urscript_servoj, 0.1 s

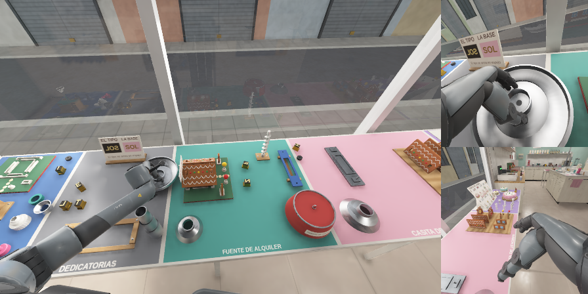R joints -31 52 53 103 -138 67 -104, 397 -680 333, 59 0 -81, 1 -100 0, 96, tips 17 -13 122, 29 106 123, 6 107 125, -18 107 121. L joints 8 45 -35 84 2 -46 102, 588 374 22, 25 -21 -95, -67 -74 -1, 65, tips 17 -3 124, 27 -80 125, 6 -89 124, -13 -40 66. Torso joints 724. Base. Camera 129 9 730, 69 8 -72, 11 -99 0
servoj([-0.5391, 0.9088, 0.9237, 1.8062, -2.4163, 1.1648, -1.8142]) # right
rq_move(0) # right
set_thumb([0.017, -0.013, 0.122]) # right
set_index([0.029, 0.106, 0.123]) # right
set_middle([0.006, 0.107, 0.125]) # right
set_ring([-0.018, 0.107, 0.121]) # right
servoj([0.1436, 0.7895, -0.6194, 1.4609, 0.0338, -0.8088, 1.7756]) # left
rq_move(82) # left
set_thumb([0.017, -0.003, 0.124]) # left
set_index([0.027, -0.080, 0.125]) # left
set_middle([0.006, -0.089, 0.124]) # left
set_ring([-0.013, -0.040, 0.066]) # left
set_torso([0.724])
set_base([0.000, 0.000, 0.0000])

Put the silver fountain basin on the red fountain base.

servoj([-0.5383, 0.9098, 0.9231, 1.8064, -2.4169, 1.1659, -1.8132]) # right
servoj([0.1448, 0.7889, -0.6214, 1.4573, 0.0469, -0.8072, 1.7716]) # left
rq_move(92) # left
set_index([0.026, -0.079, 0.125]) # left
set_middle([0.006, -0.082, 0.125]) # left
set_ring([-0.014, -0.040, 0.067]) # left
set_base([0.000, 0.000, -0.0003])
